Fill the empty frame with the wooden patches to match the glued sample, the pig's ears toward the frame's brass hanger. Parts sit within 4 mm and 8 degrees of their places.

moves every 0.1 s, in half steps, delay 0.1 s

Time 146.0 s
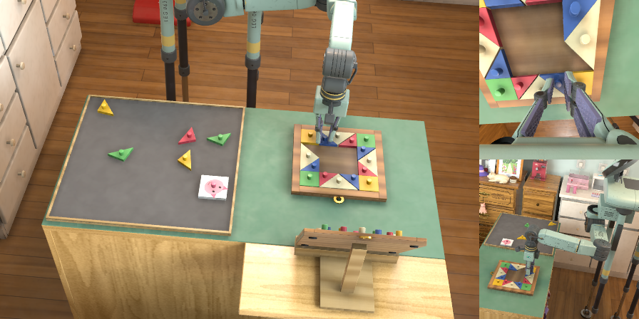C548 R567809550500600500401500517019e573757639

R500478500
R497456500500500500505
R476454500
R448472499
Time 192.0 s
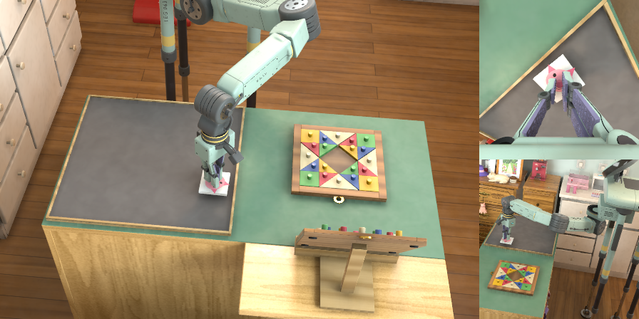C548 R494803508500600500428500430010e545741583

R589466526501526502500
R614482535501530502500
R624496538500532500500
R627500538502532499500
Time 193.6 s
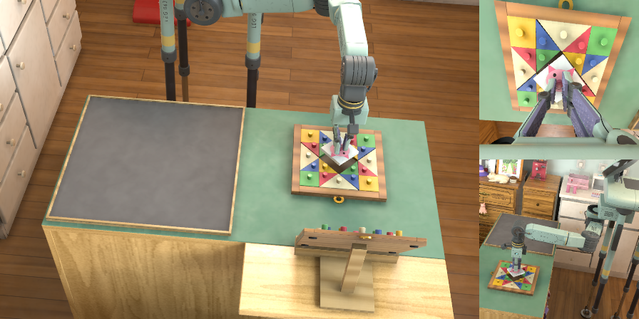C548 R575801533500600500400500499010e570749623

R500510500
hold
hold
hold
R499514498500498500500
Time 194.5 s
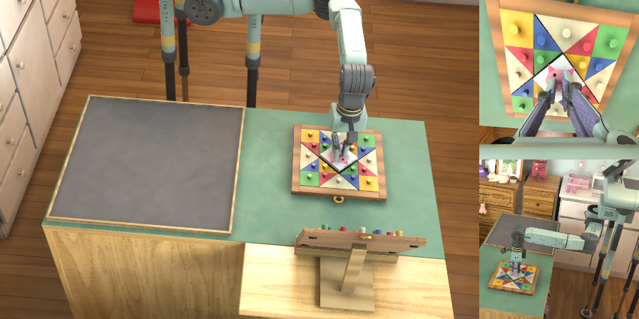C548 R575806533500600500400500496010e570751623

hold
R500502500
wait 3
R500500500
R500504500
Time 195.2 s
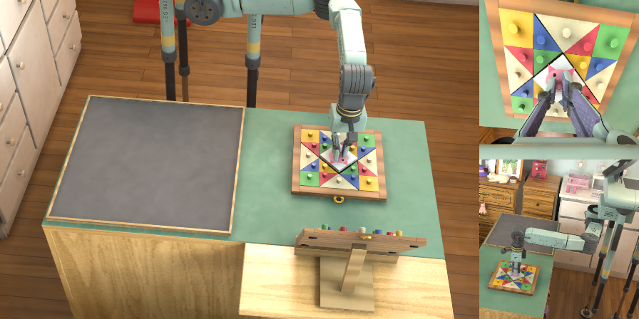C548 R575807533500600500400500496010e570751623

R500508500
R500510500
R500510500
R500510500
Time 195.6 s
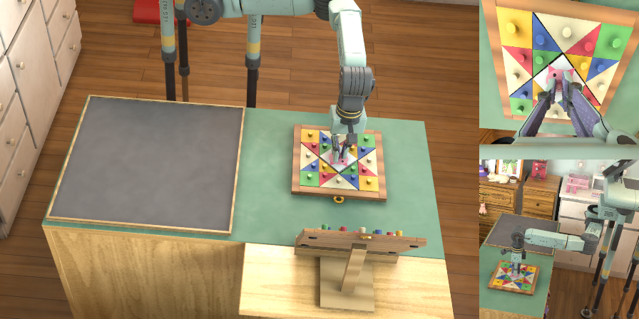C548 R575808533500600500400500496010e570752623

hold
hold
R500500500500500500510
R500500500500500500509
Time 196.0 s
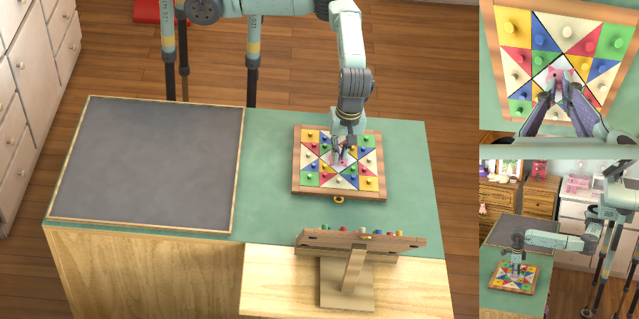C548 R575809533500600500400500496010e571753623

hold
hold
hold
hold
R500476500
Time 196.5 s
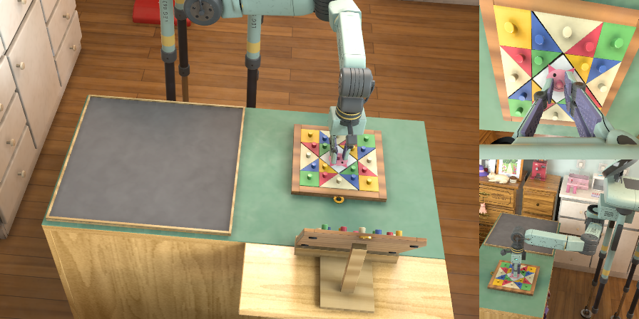C548 R575809533500600500400500496019e571753623

R500450500500500500540
R498418504500500500540
R492402510500500500540
R485394520500500500540
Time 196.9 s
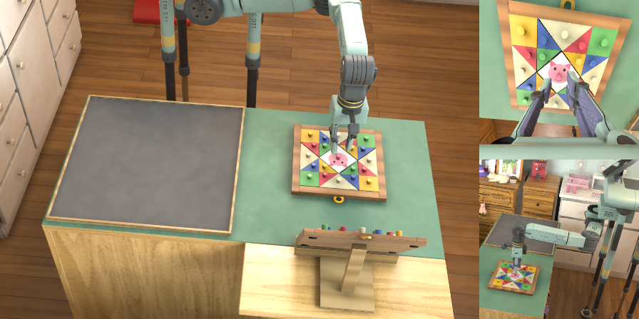C548 R574797533500600500400500496031e570748623

R475394530500500500540
R469412536503500500540
R467428540503500500540
R471454535501500502540
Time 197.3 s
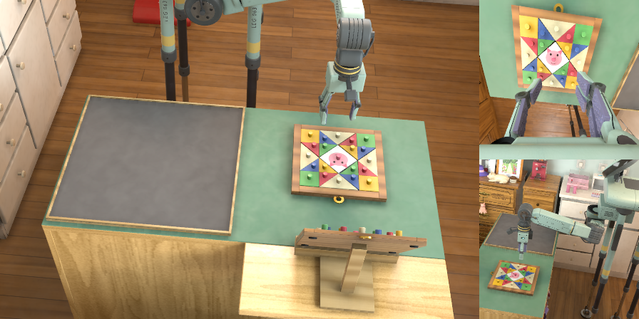C548 R569777540500600500400500496066e567737627

R478474525500500500540
R489490512501500502540
hold
hold
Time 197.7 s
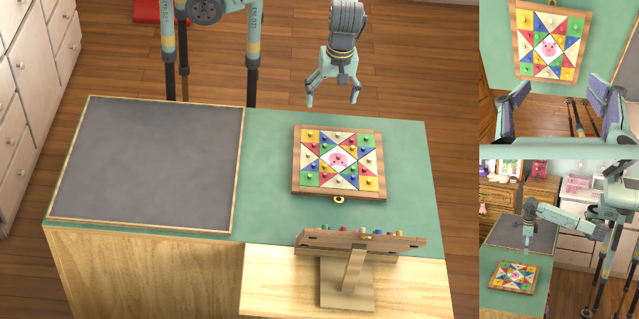C548 R565771544500600500400500497102e566734631

R500502500
hold
hold
hold
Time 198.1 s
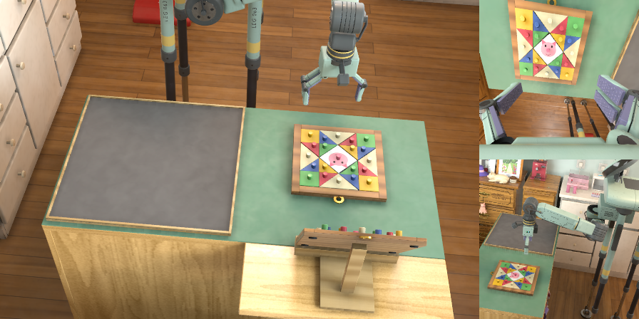C548 R565772544500600500400500497120e566734631

hold
hold
hold
hold
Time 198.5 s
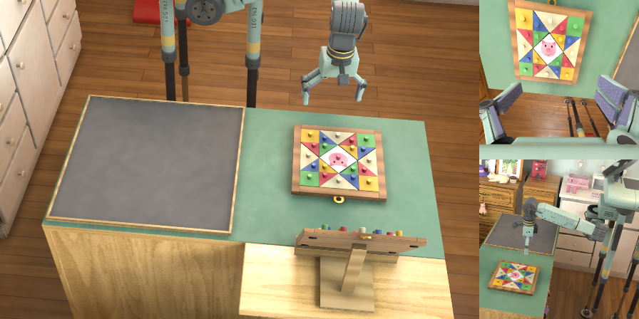C548 R565772544499600500400499497119e566734631

hold
hold
hold
hold
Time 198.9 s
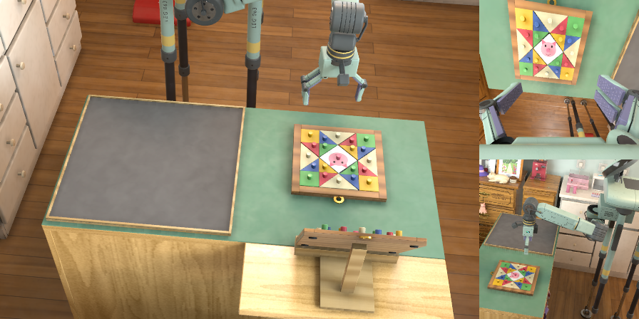C548 R565772544499600500400499497119e566734631

done
